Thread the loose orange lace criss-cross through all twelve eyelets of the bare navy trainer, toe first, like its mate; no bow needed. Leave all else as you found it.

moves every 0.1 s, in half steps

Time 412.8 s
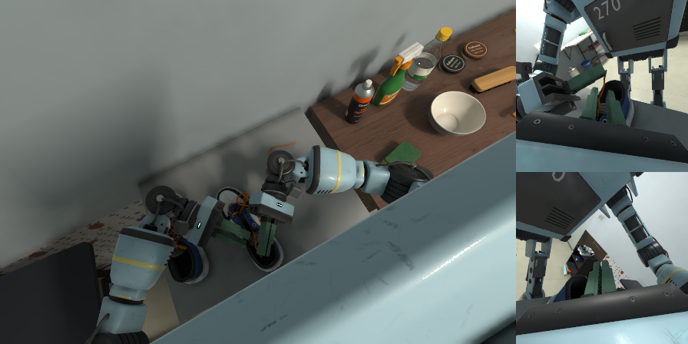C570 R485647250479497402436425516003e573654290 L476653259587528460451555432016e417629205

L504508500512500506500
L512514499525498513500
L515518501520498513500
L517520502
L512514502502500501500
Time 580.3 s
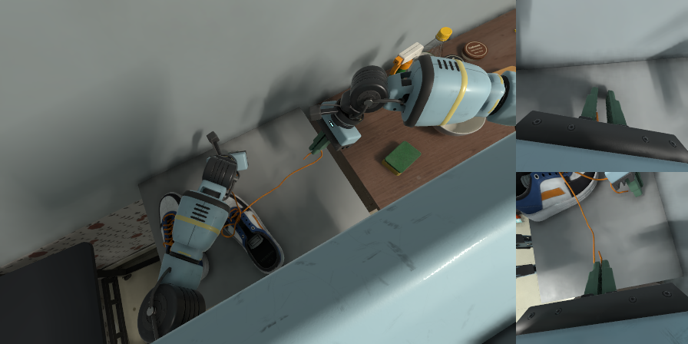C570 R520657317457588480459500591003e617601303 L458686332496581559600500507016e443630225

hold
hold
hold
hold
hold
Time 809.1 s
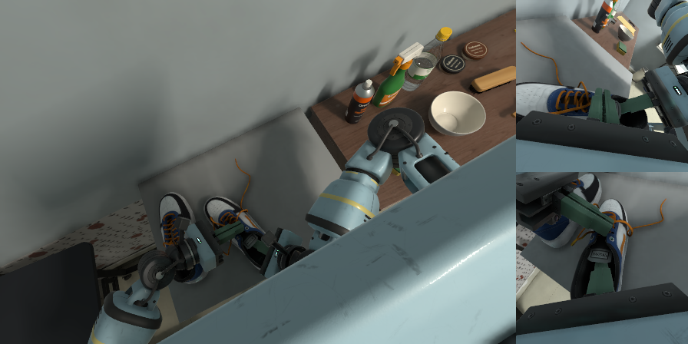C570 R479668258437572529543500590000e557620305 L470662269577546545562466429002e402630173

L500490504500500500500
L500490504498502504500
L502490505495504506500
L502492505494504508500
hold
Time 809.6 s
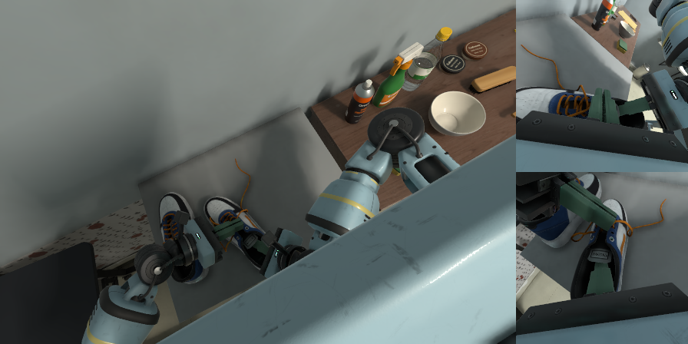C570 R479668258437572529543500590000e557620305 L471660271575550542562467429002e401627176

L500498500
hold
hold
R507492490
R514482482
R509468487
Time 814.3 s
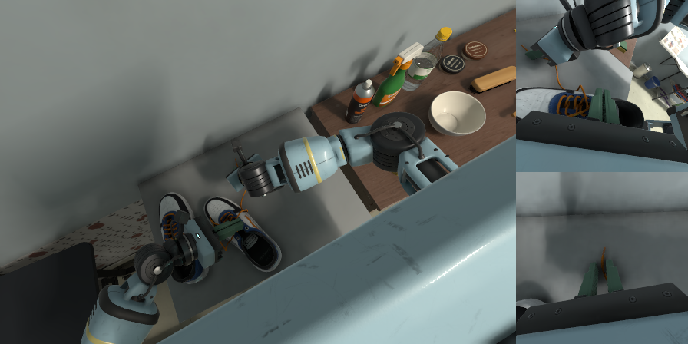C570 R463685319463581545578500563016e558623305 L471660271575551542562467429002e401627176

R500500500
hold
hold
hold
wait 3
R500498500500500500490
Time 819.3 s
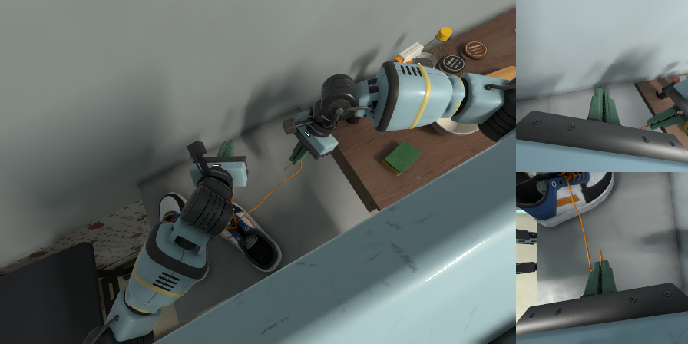C570 R507657310460588474446500584003e604604308 L467635316503553585600500496002e420626210

hold
hold
hold
L500492513
L501484530
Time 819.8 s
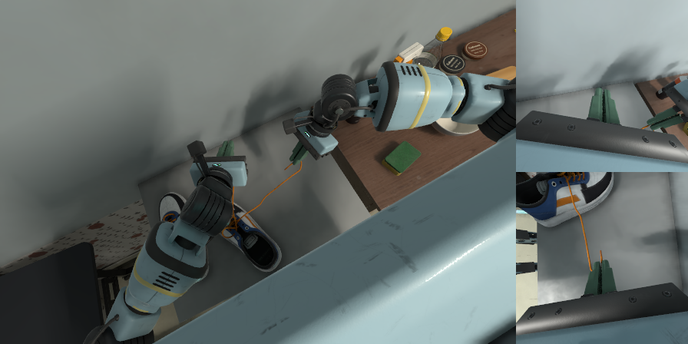C570 R507657310460588474446500584003e604604308 L467635316503553585600500496002e420626210

L503478538
L503482533
L502488519
L499496506
hold
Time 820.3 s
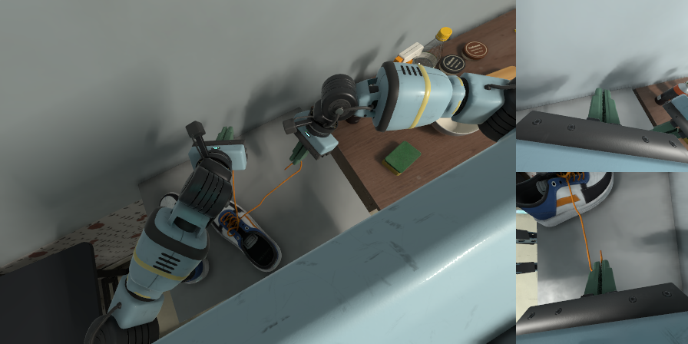C570 R507657311460588474446500584003e604604308 L467631323503553585600500496002e424622215

hold
hold
hold
L500500500
L500498504
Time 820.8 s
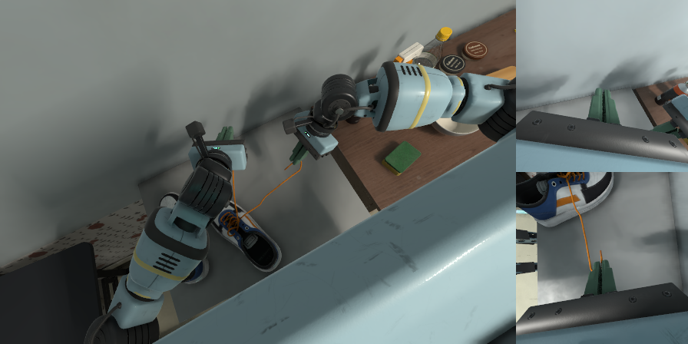C570 R507657310460588474446500584003e604604308 L467631323503553585600500496002e424622215

L501496507
L500494509
L500494509
L500494509
L502494510
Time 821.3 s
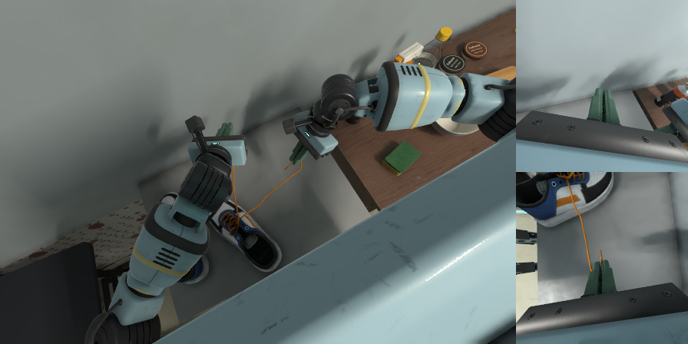C570 R507657310460588474446500584003e604604308 L467630325503553585600500496002e425621217

L502494510
L502494510
L500494509
L500494509
L500494509
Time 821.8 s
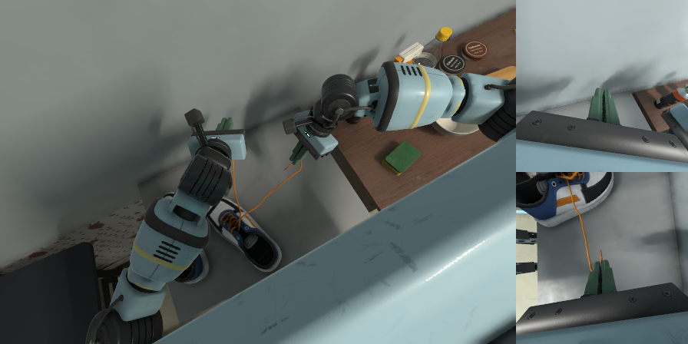C570 R507657310460588474446500584003e604604308 L468628328503553585600500496002e427620218

L500494509
L500496509
L500496509
L502494510
L500494509
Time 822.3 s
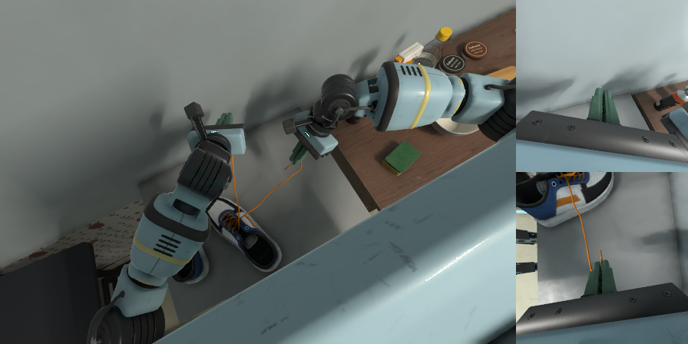C570 R507657310460588474446500584003e604604308 L468627330503553585600500496002e428618220

L500494509
L500494509
hold
L501500503
hold
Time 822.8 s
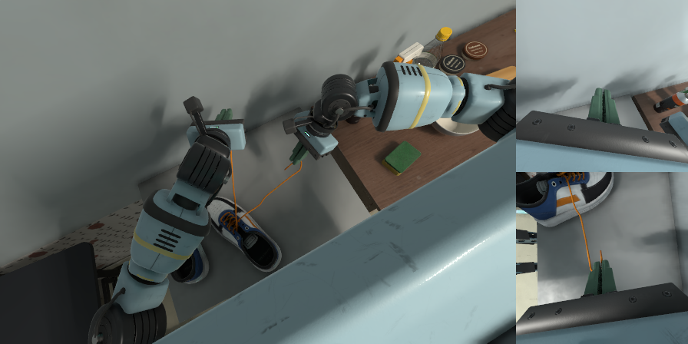C570 R507657310460588474446500584003e604604308 L468626332503553585600501496002e429617221

hold
L500500500
L500498504
L501496507
L500494509
L500494509
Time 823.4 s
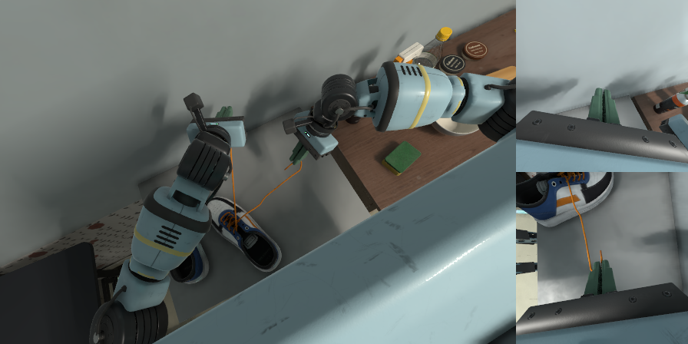C570 R507657310460588474446500584003e604604308 L468625334503553585600501496002e430617222

L500494509
L502494510
L501500498
hold
L497504496
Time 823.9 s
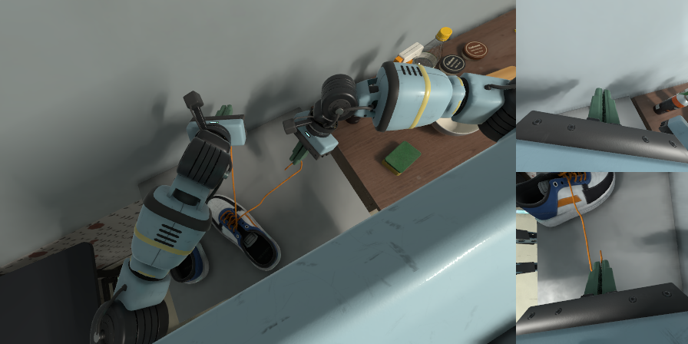C570 R507657310460588474446500584003e604604308 L468624334503553585600501496002e430616222

hold
hold
hold
hold
L489546495491498500500
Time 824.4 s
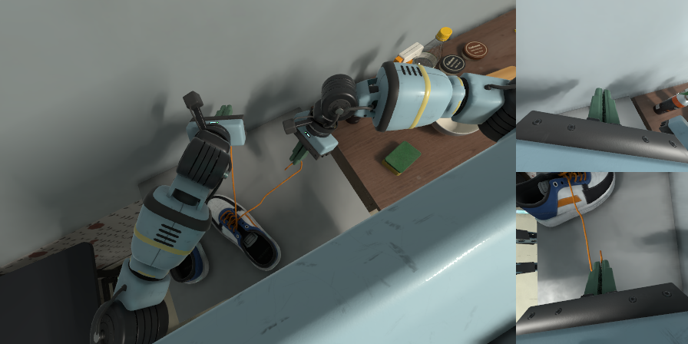C570 R507657310460588474446500584003e604604308 L468625334503553585600501496002e430616222

L478592486485498499500
L474612484482498500500
L477606484482496500500
L484602483480496499500
L489600483480496499500
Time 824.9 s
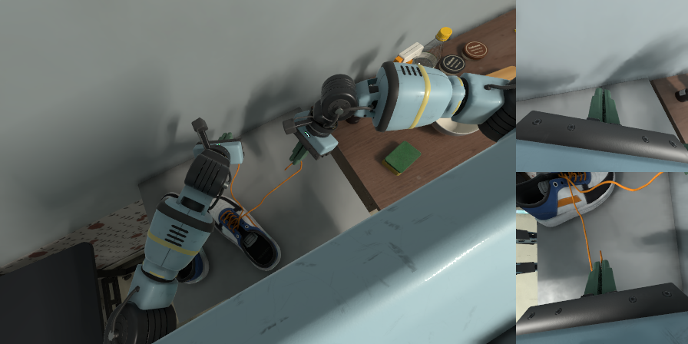C570 R507657310460588474446500584003e604604308 L462653330501567574600499500002e430626219

L495602484481498502500
L498604481481498502500
L502600479482498500500
L503590481482498500500
L502568492487498500500
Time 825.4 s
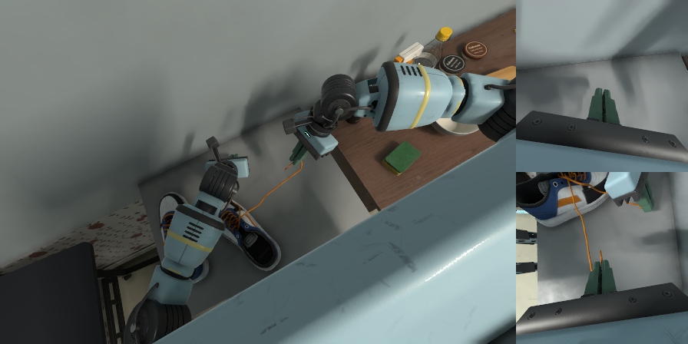C570 R507657310460588474446500584003e604604308 L461679325499578562600500501002e435634218

L503550504491498500500
L499532524496500500500
L499520538498500499513
L499508529
hold
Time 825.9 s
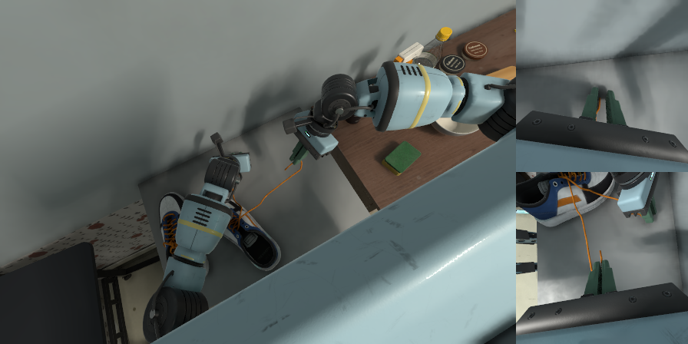C570 R507657311460588474446500584003e604604308 L461686331499580560600499502015e443633223

hold
hold
hold
hold
hold
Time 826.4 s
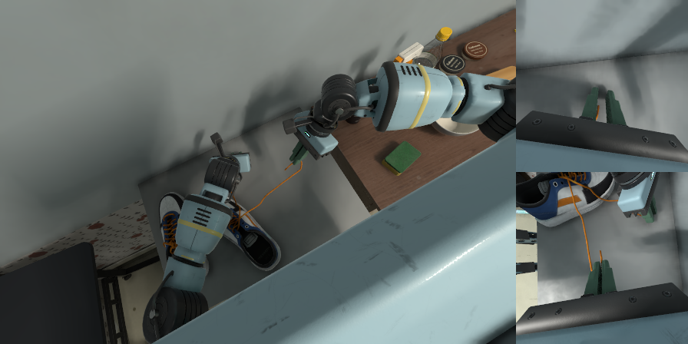C570 R507657310460588474446500584003e604604308 L461685331499580560600500502015e443633223

hold
hold
hold
hold
hold
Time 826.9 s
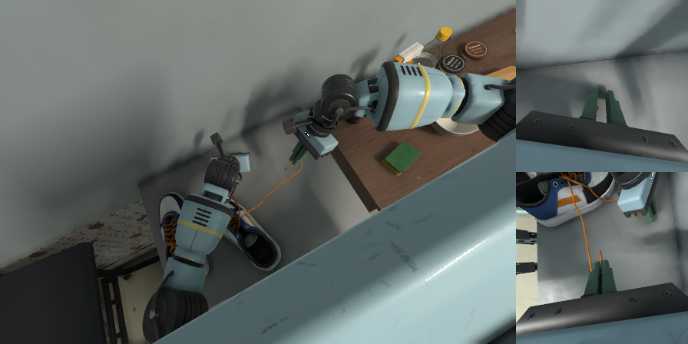C570 R507657310460588474446500584003e604604308 L461685331499580560600500502015e443633223

hold
hold
hold
hold
hold
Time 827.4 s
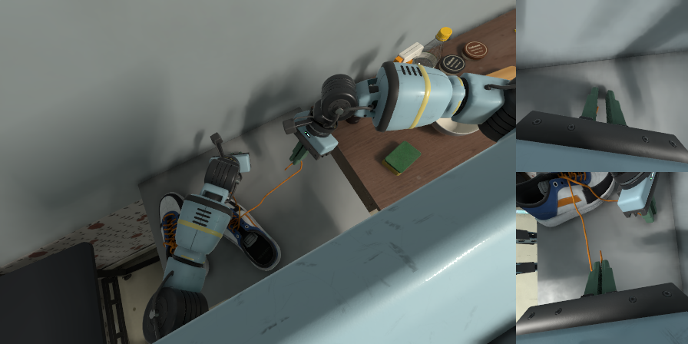C570 R507657310460588474446500584003e604604308 L461685331499580560600500502015e443633223

hold
hold
hold
hold
hold
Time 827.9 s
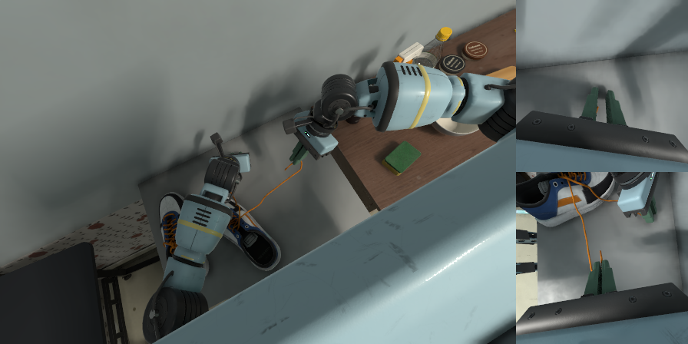C570 R507657310460588474446500584003e604604308 L461685331499580560600500502015e443633223

hold
hold
L499464488500500500485
L499430472
L494418459500492500500
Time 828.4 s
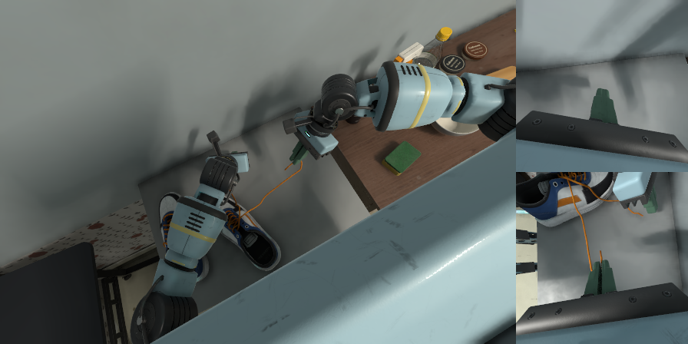C570 R507657311460588474446500584003e604604308 L461676327499580560600500503000e438632221

L493426447499486502500
L492430437497484501500
R501502494500498500500 L491434426498482499500e447482468
R501508458501486498500 L490438418498482499500
R501514420502474496500 L493444413497482501500
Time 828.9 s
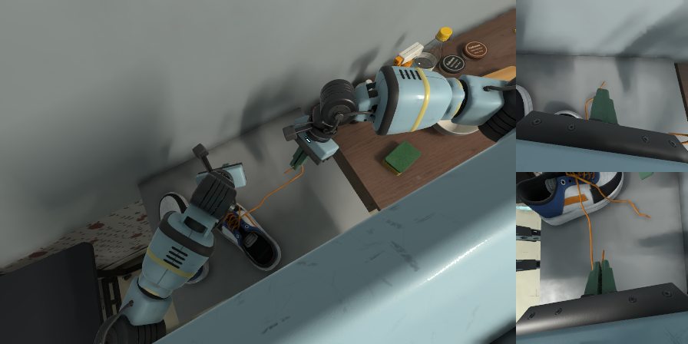C570 R507658305463588472440500580003e604604308 L459659308489580559598500519000e425628213

R492512410505470496500 L499454410497482501500
R475506422505470496500 L504464410498482499500
R452496432503474495500 L511478413500482500500
R435490437502476496500e413494516 L522490414501482503500
R430488448500476496500 L533498409505484503500e487502486
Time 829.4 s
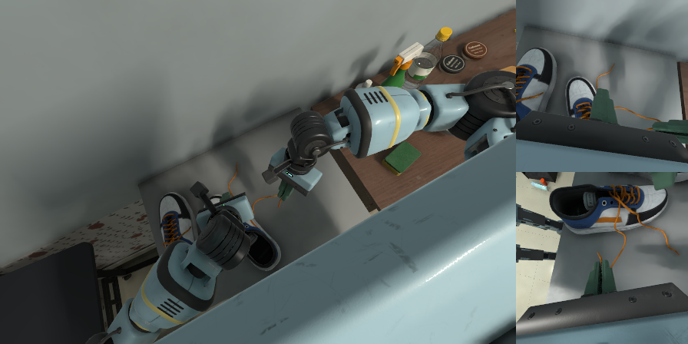C570 R498659286473590467423500564003e590605311 L462652287481580557595500533000e418629206

R432490458499476493500 L541500404507486504500e481478493
R437490470494476490500 L541502402509486505500e485458503
R442490481489476487500 L540502408509486505500e494450515
R446496492486476484500 L535508428509488505500e504460522
R448498500487476482500 L525514452507490504500e511472526
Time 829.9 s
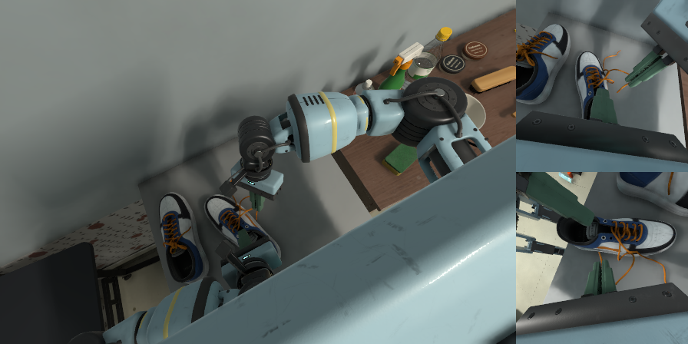C570 R481656279494589455411515543003e564604310 L473652263470573562590500544000e415620207

R449498512487476482500 L516538472e510478521
R454496519488478485500 L511556488e508482515
R472496515493486492500 L507542495e505490507
hold
hold
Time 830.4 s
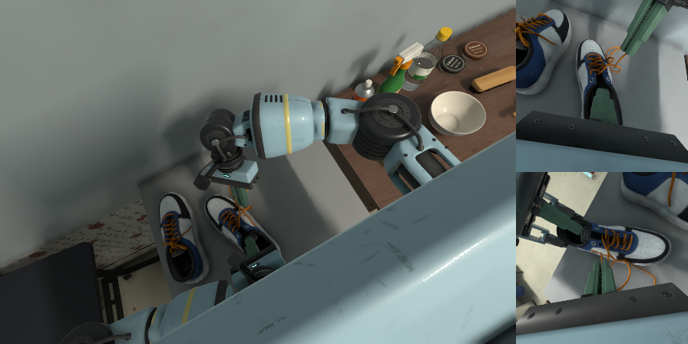C570 R473655282508585449408526529003e545605304 L475661260469572562589500546000e417616211

L500500500
hold
hold
hold
hold
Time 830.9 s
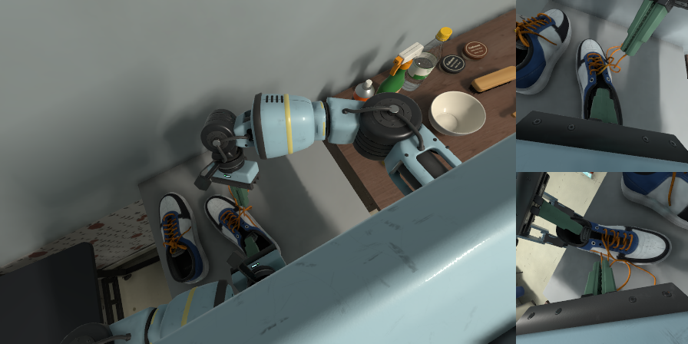C570 R473655282508586449408526529003e546605304 L475661260469572562589500546000e417616210

hold
R496500498488500505500 L500514500e502490505
R496502495479500510500 L500528500e503482508
R497506496474500511500 L504528497e506486510
R498506495473498513500 L505520494e509492509
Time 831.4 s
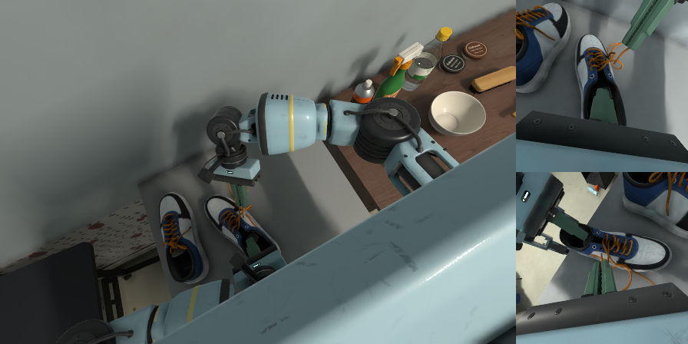C570 R472656281502577437406524525003e547609304 L475666260469572562589500546000e417614212

R499512493473498513500 L505514494e505498507
R497512492477500510500 L501504498
R498510495486500506500
R498502499
R500500500
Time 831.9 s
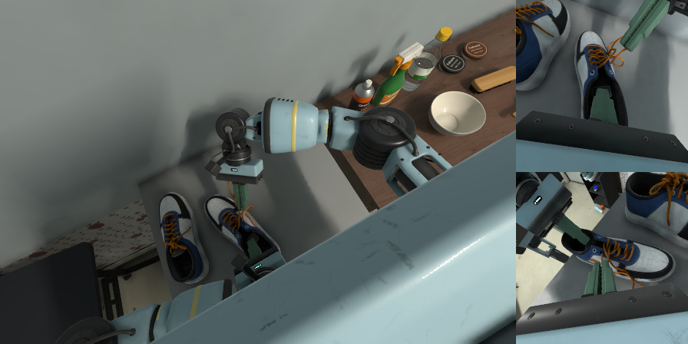C570 R472658280498568426405521521003e548616304 L476667259469572562589500546000e418613213

hold
hold
hold
hold
hold
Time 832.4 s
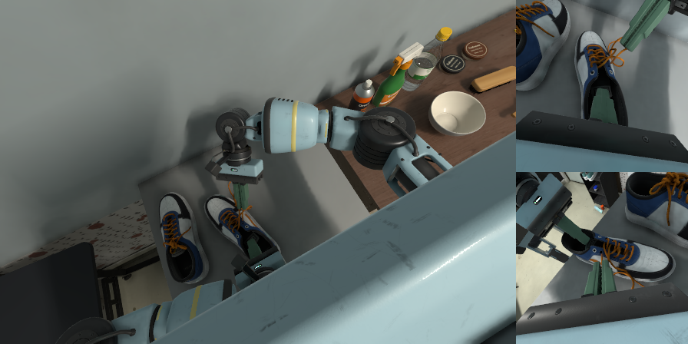C570 R472658280498568427405521521003e548616304 L476667259469572562589500546000e418613213

hold
R500500496
R502498492
hold
R501500498
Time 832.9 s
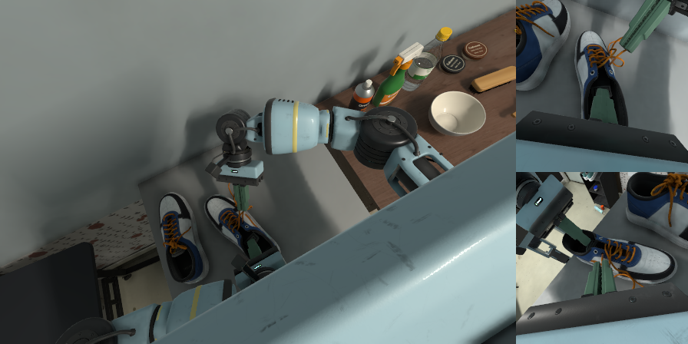C570 R472658279498568427405521522003e549616304 L476667259469572562589500546000e418613213

hold
hold
hold
R501504498
R500508496
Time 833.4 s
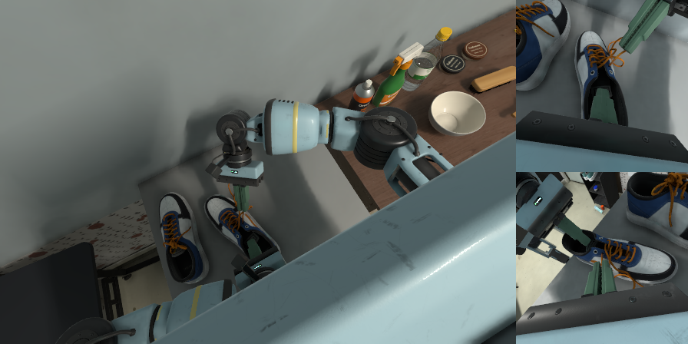C570 R472658279498568427405521521003e549616304 L476667259469572562589500546000e418613213

R499508493
R500506491
R499504493
hold
hold
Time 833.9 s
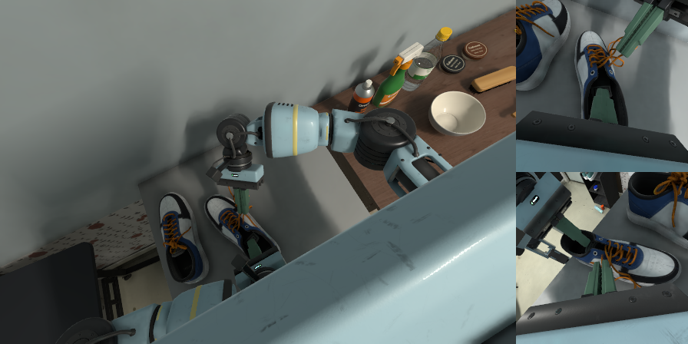C570 R472659277498568427405521521003e549617304 L476667259469572562589500546000e418613213

hold
hold
hold
R496502498499496502500
R495504497499494502500
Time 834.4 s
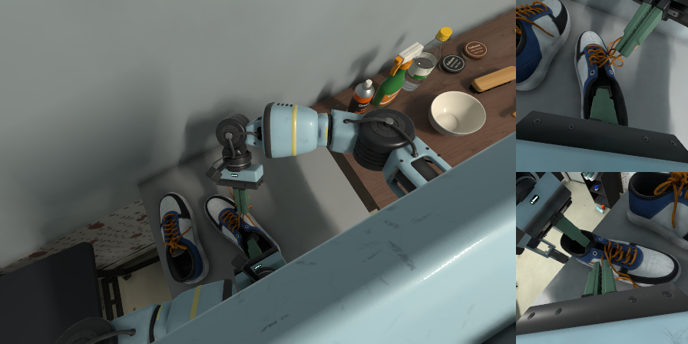C570 R472660277499568426404520520003e548617303 L476667259469572562589500546000e418613213

R494506495499492502500
R496508495498494499500
R496508494498494499500
R497506492499494502500
R499506493499494502500
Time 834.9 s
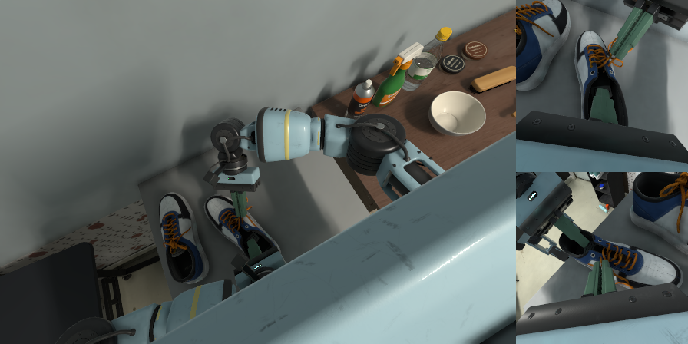C570 R471662275503567426403520514003e545618302 L476667259469572562589500546000e418613213

R501506494
R499504497500498500500
hold
hold
hold
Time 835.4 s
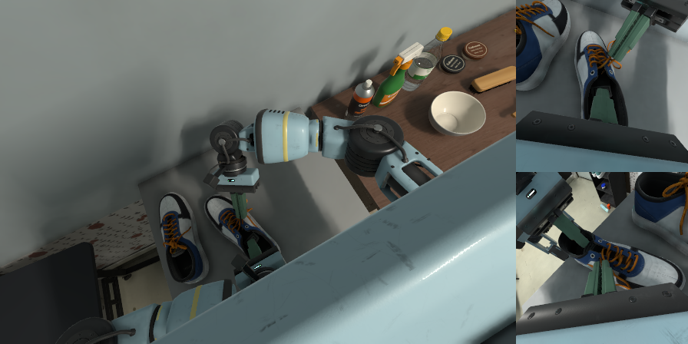C570 R470662275504567425403520512003e544618301 L476667259469572562589500546000e418613213

hold
hold
hold
hold
hold
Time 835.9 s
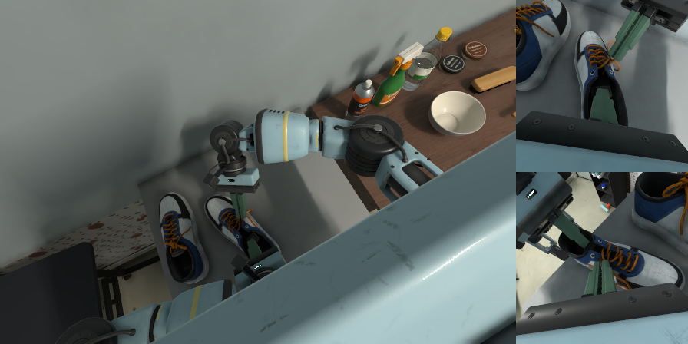C570 R470662275504567426403520512003e544618301 L476667259469572562589500546000e418613213

hold
hold
hold
hold
R499500497503494504500 L501506498e505496503
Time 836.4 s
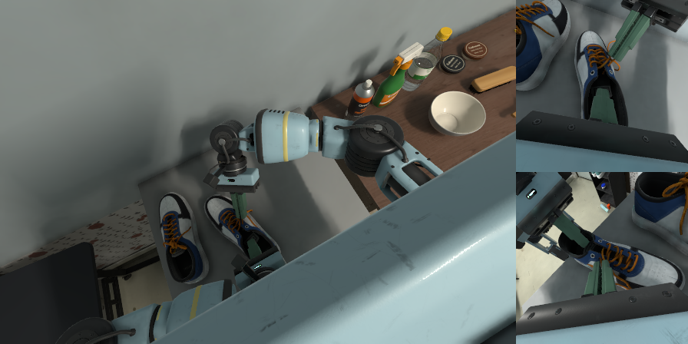C570 R470662275504567426403519512003e544618301 L476667259469572562589500546000e418613213

R500500496506490505500 L504510497e507492508
R499500493508488506500 L503508499e506494505
R500502496508490506500
R499498497
R500502500502498501500
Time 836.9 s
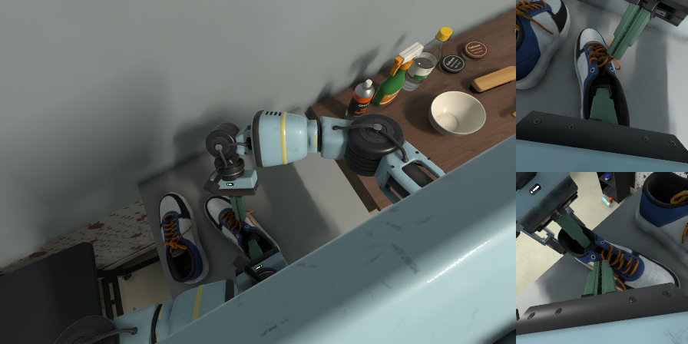C570 R470662274506571430401514505003e543617301 L476668259469572562589500546000e419612213

hold
hold
hold
hold
hold
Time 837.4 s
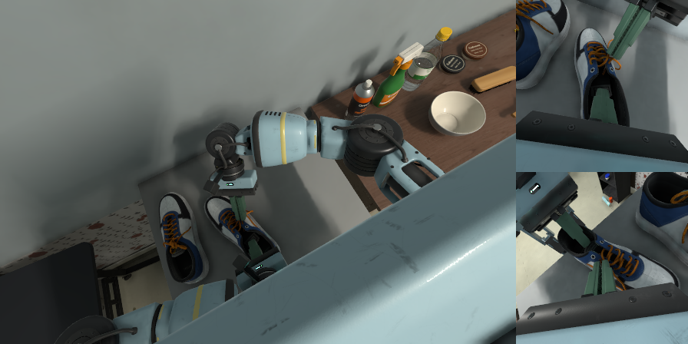C570 R470662274507571430401514505003e543617301 L476668259469572562589500546000e419612213

hold
hold
hold
hold
R501500498
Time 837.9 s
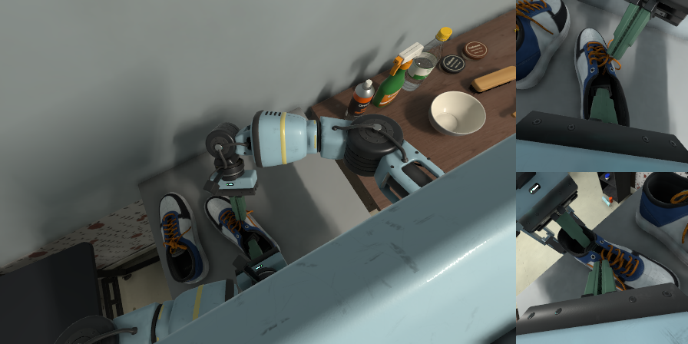C570 R470662274507571430401514505003e543617301 L476668259469572562589500546000e419612213

L501498498
R501500498 L508488493500502500500e506478510
L514478485500504500500e511458519
L518484482e514462521
L515498483e516480517
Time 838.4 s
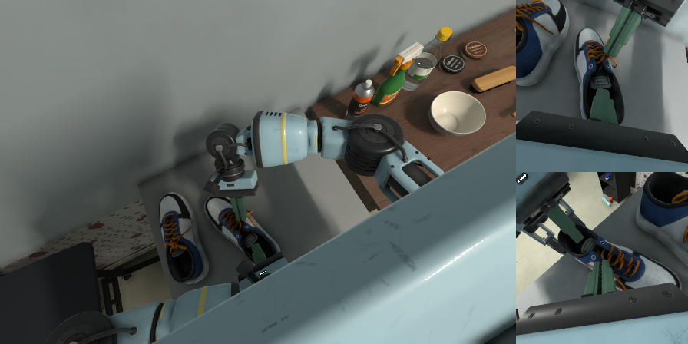C570 R471662273507571430401514505003e543617301 L479665256470572562590500544000e421606216

L512514490e517488515
L505526496e512500511
L498526504e501506503
L492520507
L486512511
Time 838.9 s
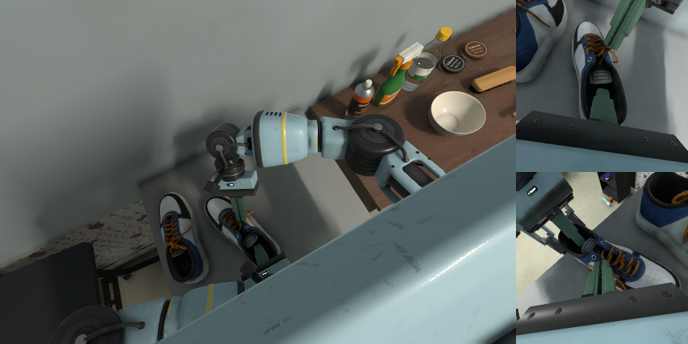C570 R471662273506571430401514505003e543617301 L479669256470572562590500544000e423606219

R498500499 L482504513
L482490513
L488480510
L495484504
hold
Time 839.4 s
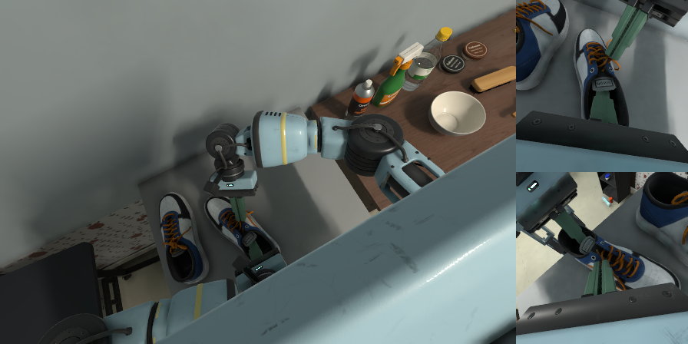C570 R470662273506571430401514505003e543617301 L476667259470572562590500544000e420603216

hold
hold
hold
hold
hold
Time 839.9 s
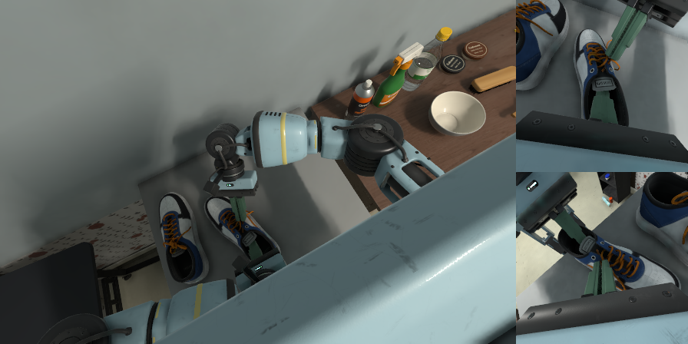C570 R470662273507571430401514505003e543617301 L476667259470572562590500544000e420603216

hold
hold
hold
hold
hold
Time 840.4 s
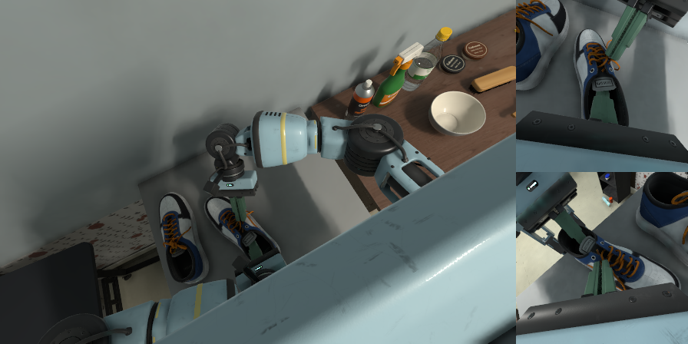C570 R470662273507571430401514505003e543617301 L476667259470572562590500544000e420603216

hold
hold
R500500500500500500510
hold
hold
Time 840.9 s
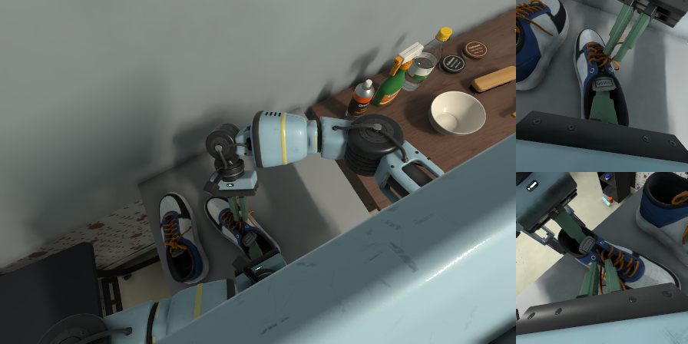C570 R470662273507571430401514505013e543617301 L476667259470572562590500544000e420603216

hold
R499496502
R497484505498500499500
R495474504497508496500
R496478495492520494500
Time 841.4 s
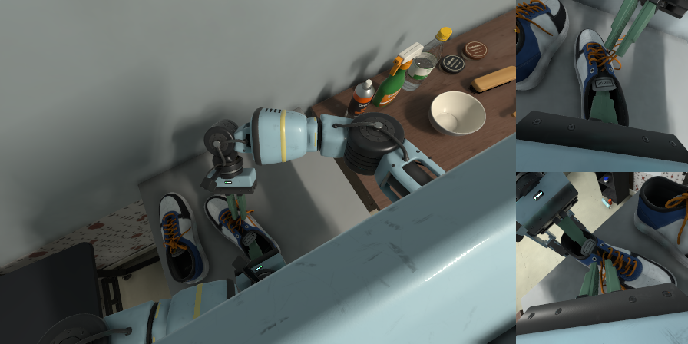C570 R470658274505570429402516509013e543616301 L476667259470572562590500544000e420603216

R497486487488530492500
R498492477487534491500
R499494472488536489500
R499496470488536489500
R500498473488530492500
